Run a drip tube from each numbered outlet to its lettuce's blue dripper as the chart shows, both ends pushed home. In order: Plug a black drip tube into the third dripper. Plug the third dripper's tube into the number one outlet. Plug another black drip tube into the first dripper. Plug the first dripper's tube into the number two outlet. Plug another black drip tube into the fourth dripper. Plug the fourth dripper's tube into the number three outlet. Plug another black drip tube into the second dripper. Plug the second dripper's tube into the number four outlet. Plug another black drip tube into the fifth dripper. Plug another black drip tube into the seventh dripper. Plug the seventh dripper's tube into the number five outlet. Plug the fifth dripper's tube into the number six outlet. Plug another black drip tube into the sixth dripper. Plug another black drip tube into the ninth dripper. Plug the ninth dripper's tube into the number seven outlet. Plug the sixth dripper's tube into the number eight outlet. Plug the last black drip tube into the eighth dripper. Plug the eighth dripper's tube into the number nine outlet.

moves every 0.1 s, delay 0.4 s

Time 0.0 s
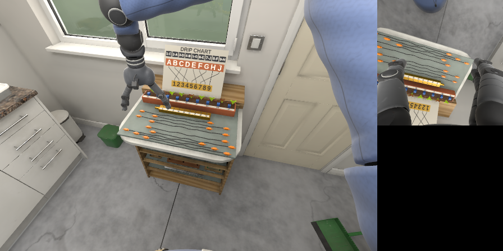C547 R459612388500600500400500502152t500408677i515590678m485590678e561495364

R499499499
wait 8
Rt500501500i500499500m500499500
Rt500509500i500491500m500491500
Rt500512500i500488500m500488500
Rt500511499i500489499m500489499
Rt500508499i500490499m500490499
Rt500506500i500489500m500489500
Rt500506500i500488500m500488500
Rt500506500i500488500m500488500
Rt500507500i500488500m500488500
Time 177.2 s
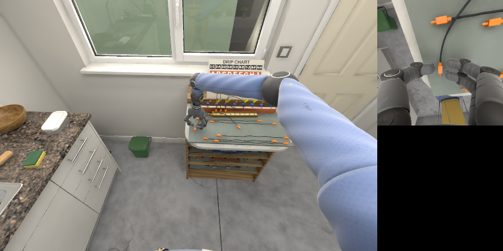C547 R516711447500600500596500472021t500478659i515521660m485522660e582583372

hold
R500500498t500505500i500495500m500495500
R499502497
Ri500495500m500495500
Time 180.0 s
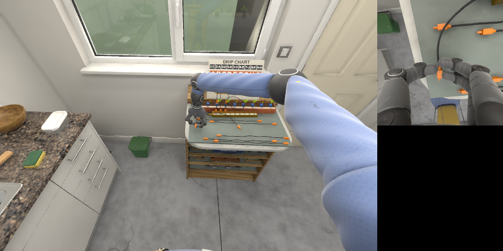C547 R517708449502599512598501478003t500484659i515506660m485514660e589579371

R512483517534499495500e512497496
R512483517534500495500e501490502
R512485516533500495500i500493496
R512487514531500495500
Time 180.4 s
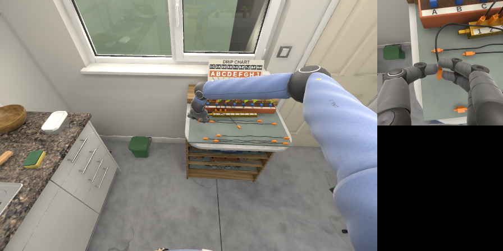C547 R522700457508585553598503479002t500485658i515505660m485514660e603576369

R510488511524499497500
R506491508515499498500
R504494506509500498500
R503496505507500499500
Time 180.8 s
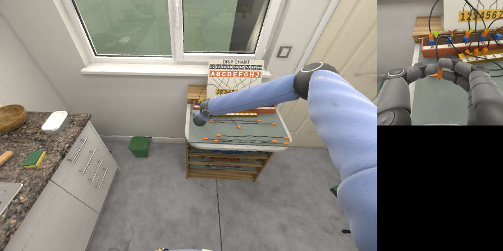C547 R527693466513550586598505482002t500485659i515505660m485514660e603572369

R502496504507500499500
R502496505507500499500e487507502
R500497505507500499500e494515500
R501497505507500499500e506524496
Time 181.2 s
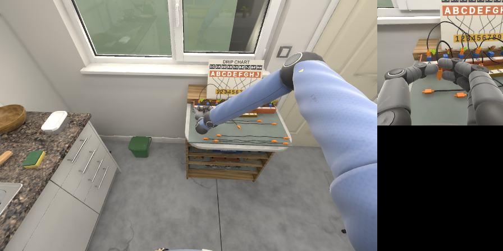C547 R531689470513527595599506485002t500485659i515505659m485514660e592566373

R504495508508500498500e510532494
R509494516509500498500e507537493
R509495523510499499500e497537494
R509496529509499499500e496536493
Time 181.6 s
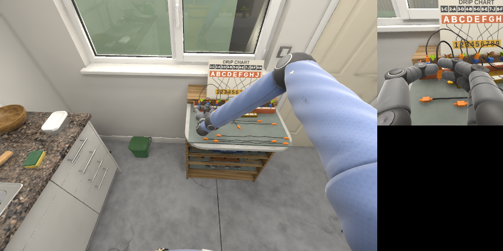C547 R532688473513517598599507486002t500485659i515505659m485514660e588568374

R509498536
R510500537
R509500533
R506501523
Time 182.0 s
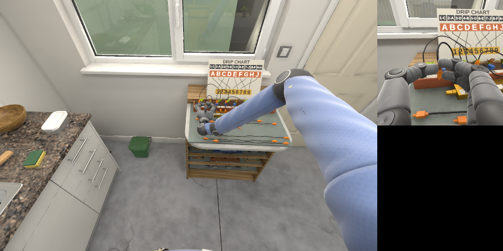C547 R535686480514506599599506485002t500485659i515505659m485514660e591581371

R503501513
R501500506
hold
hold
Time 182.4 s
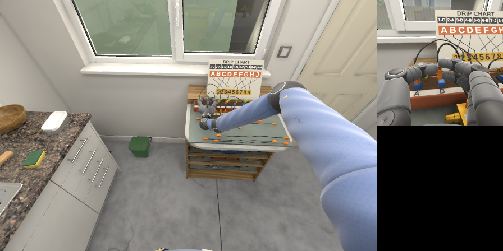C547 R539686495514502599599506486002t500485659i515505659m485514660e590590369

hold
hold
hold
hold
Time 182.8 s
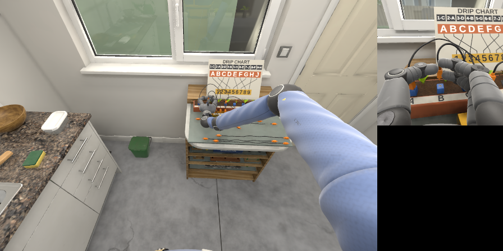C547 R540687499514502599599506486002t500485659i515505659m485514660e590592368

hold
hold
hold
hold
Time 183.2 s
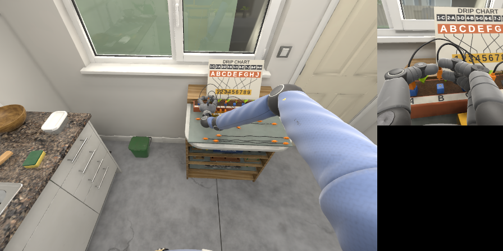C547 R540687499513502599599506486002t500485659i515505659m485514660e590592368

hold
hold
hold
hold
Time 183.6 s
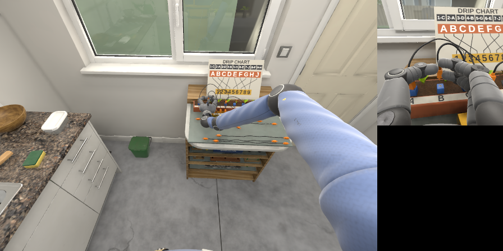C547 R540687499513502599599506486002t500485659i515505659m485514660e590592368

hold
hold
hold
hold
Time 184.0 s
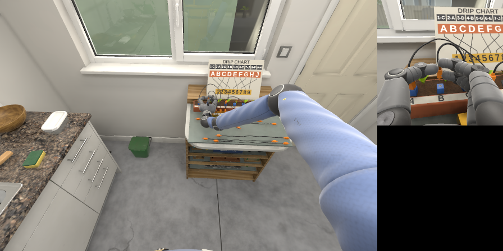C547 R540687499513502599599506486002t500485659i515505659m485514660e590592368

hold
hold
hold
hold
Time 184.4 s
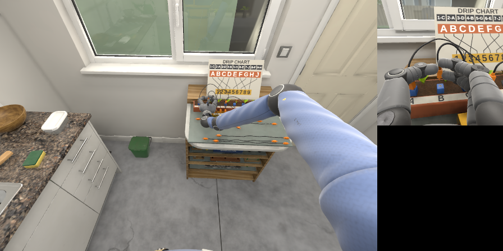C547 R540687499513502599599506486002t500485659i515505659m485514660e590592368

hold
hold
hold
hold
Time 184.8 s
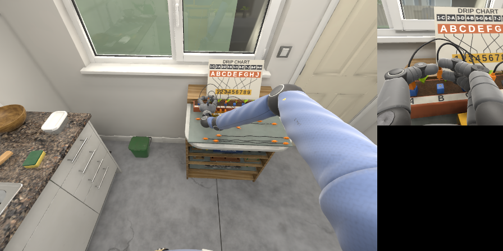C547 R540687499513502599599506486002t500485659i515505659m485514660e590592368

hold
hold
hold
hold
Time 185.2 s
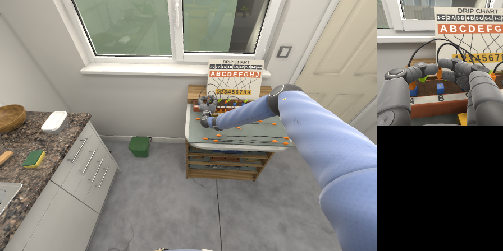C547 R540687499513502599599506486002t500485659i515505659m485514660e590592368

hold
hold
hold
hold
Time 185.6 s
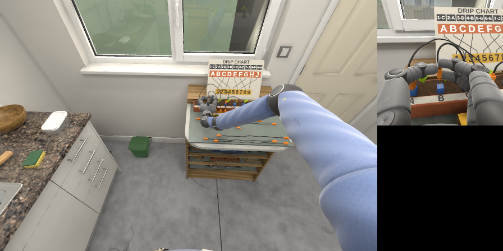C547 R540687499513502599599506486002t500485659i515505659m485514660e590592368

hold
hold
hold
hold
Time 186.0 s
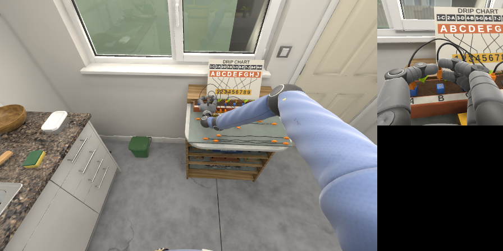C547 R540687499513502599599506486002t500485659i515505659m485514660e590592368

hold
hold
hold
hold
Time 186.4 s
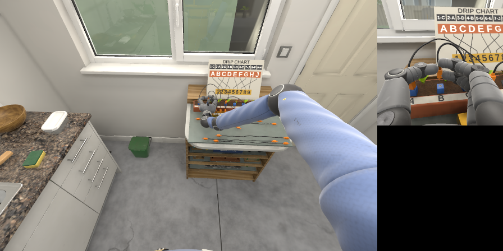C547 R540687499513502599599506486002t500485659i515505659m485514660e590592368

hold
hold
hold
R499502498497500499500t500512493i500491495m500489495
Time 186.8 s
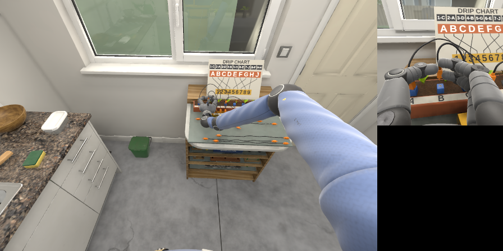C547 R540687499513502599599506486002t500485659i515505659m485514660e590592368

R499505497494500498500t500516490i500488493m500486493
R499505497494500498500m500485492
R499505498495500499500t500517489i500488492
R499504500
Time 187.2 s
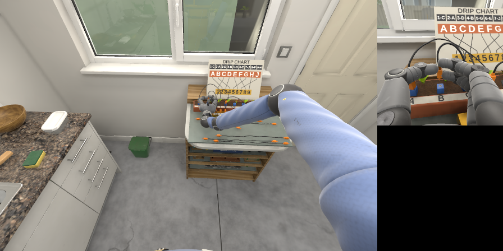C547 R540687499513502599599506486002t500485659i515505659m485514660e590592368

R500503502
R499501501
R499500499500499499500
hold
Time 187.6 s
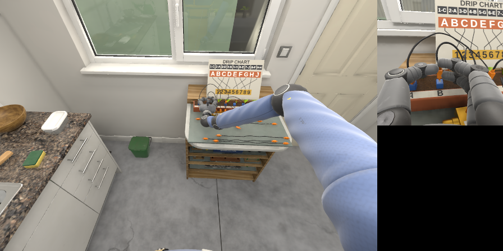C547 R540690499514509599599503486001t500485659i515504659m485514660e593592368

R499500498500500500500
hold
hold
R499499500496500499500t500519487i500486491m500483490
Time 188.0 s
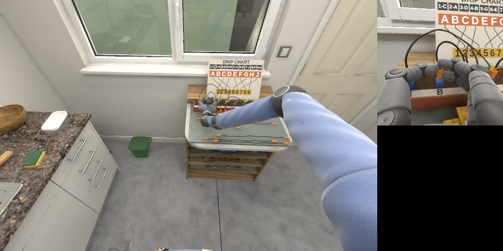C547 R540692499513510599599502486001t500486659i515504659m485514660e593593367

R498499501494500499500t500521485i500484489m500481489
R499501500496500500500t500522485
R499504499i500484489m500480489
R498508499
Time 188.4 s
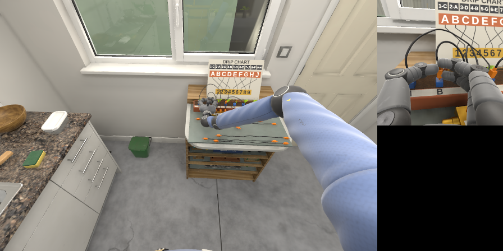C547 R540692499513510599599502486001t500486659i515504659m485514660e593593368

R498511498
R499512498
R499514498
hold
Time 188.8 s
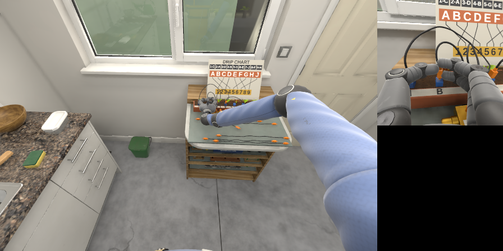C547 R540692500514516598599501486000t500486658i515503659m485514660e595592367

hold
R499504498500500500500
R499498498
R499497498
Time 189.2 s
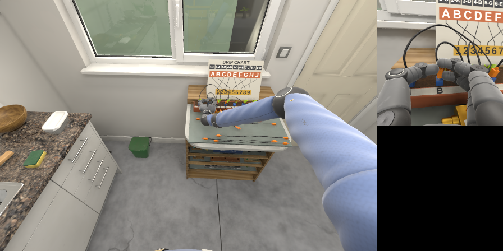C547 R541694502514516598599501486000t500486658i515503659m485514660e594594368

hold
hold
hold
hold
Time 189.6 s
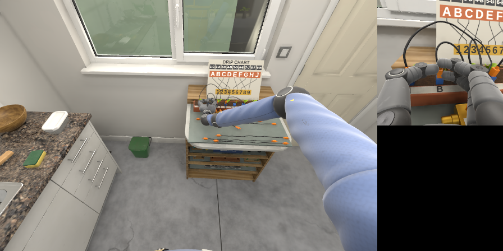C547 R540694501513517598599500487000t500486658i515503659m485514660e595593368

hold
hold
hold
hold
